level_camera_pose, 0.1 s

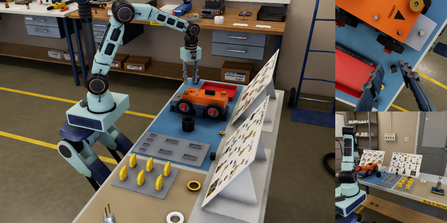R 101 720 1526, -1 100 0, -92 -1 -38, 39. Base. Camera 848, -1 51 86, 100 3 0
R525680631499600500408499462039 B500500500

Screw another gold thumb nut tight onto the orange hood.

R528686643499600500428499431039
